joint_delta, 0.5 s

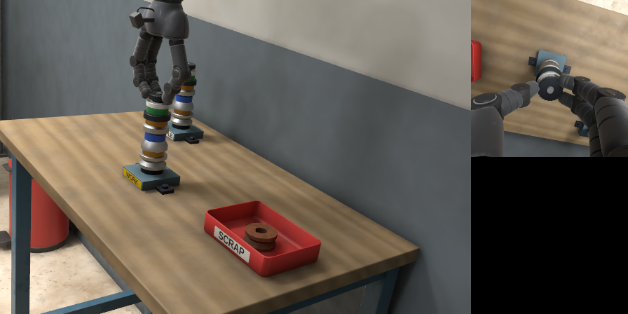R joints 133 1 -115 85 -70 45 64, 740 161 199, 0 0 -100, -32 95 0, 29, tips 0 -28 176, 15 22 177, -15 25 178. Torso joints 449. Camera 303 -885 497, 49 80 -35, 87 -47 14

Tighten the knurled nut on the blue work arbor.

R500500500499499500504507t500496500i500504500m500505500
